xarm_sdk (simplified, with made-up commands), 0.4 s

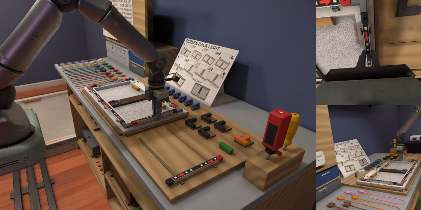R 565 -134 57, 0 0 -100, 0 -100 0, 15. Camera 133 -839 502, 47 76 -44, 85 -53 0
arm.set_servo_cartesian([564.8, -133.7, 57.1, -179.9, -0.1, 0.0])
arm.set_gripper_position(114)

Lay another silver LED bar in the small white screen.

arm.set_servo_cartesian([564.6, -133.4, 52.3, -180.1, -0.3, 0.0])
arm.set_gripper_position(199)
